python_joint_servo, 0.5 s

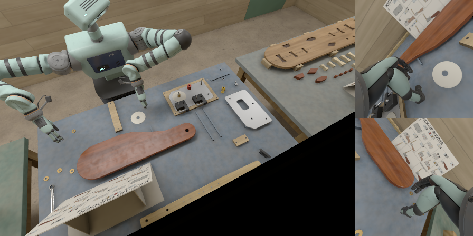R joints 67 108 -49 127 104 -61 52, 459 -325 147, 0 1 -100, 98 22 0, 51, tips 13 7 105, 18 71 106, 4 71 106. L joints 112 60 -92 139 92 -99 141, 420 101 93, 0 1 -100, -100 -5 -1, 24, tips 13 -14 90, 13 -65 91, 5 -36 62. Torso joints 192. Base. Camera 1007 71 845, -48 19 -85, 40 91 -3
right.servo_j([1.162, 1.886, -0.850, 2.223, 1.812, -1.070, 0.911])
right.gripper.move(0.051)
right.move_thumb(0.013, 0.007, 0.105)
right.move_index(0.018, 0.071, 0.106)
right.move_middle(0.004, 0.071, 0.106)
left.servo_j([1.959, 1.046, -1.602, 2.421, 1.598, -1.732, 2.469])
left.gripper.move(0.024)
left.move_thumb(0.013, -0.014, 0.090)
left.move_index(0.013, -0.065, 0.091)
left.move_middle(0.005, -0.036, 0.062)
torso.move(0.192)
base.move(0.000, 0.000, 0.000)

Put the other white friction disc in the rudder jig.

right.servo_j([1.144, 1.943, -0.862, 2.156, 1.885, -1.016, 0.763])
right.move_index(0.018, 0.072, 0.106)
right.move_middle(0.004, 0.072, 0.106)
left.servo_j([1.818, 0.933, -1.609, 2.446, 1.331, -1.617, 2.302])
left.move_thumb(0.013, -0.013, 0.090)
left.move_index(0.013, -0.066, 0.091)
left.move_middle(0.005, -0.036, 0.063)
torso.move(0.191)
